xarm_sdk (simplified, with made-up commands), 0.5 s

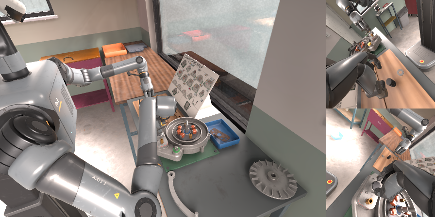R 440 29 141, 1 -2 -100, 0 100 -2, 21, tips 17 28 124, 25 66 125, 6 65 125, -13 40 66. L 483 380 103, -1 1 -100, -1 100 1, 21, tips 17 -20 108, 26 -72 109, 6 -44 75, -13 -40 67. Base. Camera 286 -575 702, 24 78 -58, 93 -35 -8
right.set_servo_cartesian([440.1, 29.5, 140.9, -178.9, 0.6, -180.0])
right.set_gripper_position(184)
right.move_thumb(16.5, 28.1, 123.6)
right.move_index(25.2, 65.5, 124.6)
right.move_middle(5.6, 65.3, 124.7)
right.move_ring(-13.1, 40.2, 66.5)
left.set_servo_cartesian([482.6, 379.7, 103.0, 179.4, -0.3, -179.7])
left.set_gripper_position(188)
left.move_thumb(17.4, -20.3, 107.6)
left.move_index(26.3, -72.2, 108.6)
left.move_middle(5.6, -43.7, 74.7)
left.move_ring(-13.1, -40.5, 66.6)
base.move(0.0, 0.0, 0.0)

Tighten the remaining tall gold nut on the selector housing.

right.set_servo_cartesian([440.6, 16.6, 141.1, -179.1, 0.1, -163.0])
right.set_gripper_position(187)
right.move_thumb(16.4, 28.2, 123.6)
right.move_index(25.1, 65.9, 124.8)
right.move_middle(5.6, 65.5, 124.5)
right.move_ring(-13.2, 40.3, 66.3)
left.set_servo_cartesian([482.6, 379.8, 103.0, 179.4, -0.3, -179.7])
left.set_gripper_position(190)
left.move_thumb(17.4, -20.0, 107.7)
left.move_index(26.1, -72.4, 108.7)
left.move_middle(5.6, -43.7, 74.1)
left.move_ring(-13.0, -40.4, 66.0)
